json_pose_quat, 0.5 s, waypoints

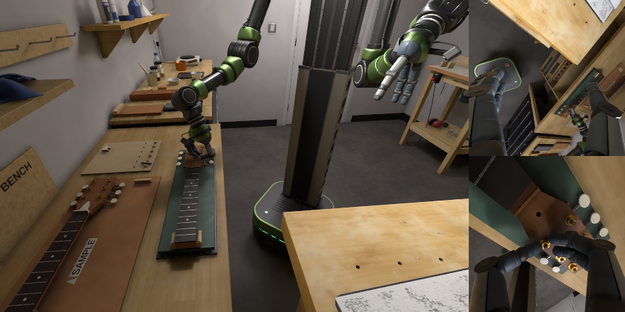R 619 -215 53, 0 -15 -99, 4 -99 15, 11, tips 0 -15 129, 12 10 129, -12 15 131. L 441 323 348, 27 -9 -96, 91 -31 29, 126, tips 0 75 145, 12 -74 147, -12 -74 147. Base. Camera 1137 335 557, -67 -49 -56, -58 81 -2
{"right": {"position": [0.619, -0.215, 0.053], "rotation": [0.075, 0.997, 0.019, 0.001], "gripper": 0.011, "thumb": [0.000, -0.015, 0.129], "index": [0.012, 0.010, 0.129], "middle": [-0.012, 0.015, 0.131]}, "left": {"position": [0.441, 0.323, 0.348], "rotation": [0.119, 0.804, 0.577, 0.084], "gripper": 0.126, "thumb": [0.000, 0.075, 0.145], "index": [0.012, -0.074, 0.147], "middle": [-0.012, -0.074, 0.147]}, "base": [0.000, 0.000, 0.000]}

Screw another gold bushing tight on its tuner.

{"right": {"position": [0.616, -0.207, 0.053], "rotation": [0.052, 0.763, 0.642, 0.046], "index": [0.012, 0.013, 0.130], "middle": [-0.012, 0.014, 0.131]}, "left": {"position": [0.440, 0.324, 0.348]}, "base": [0.001, 0.000, 0.000]}
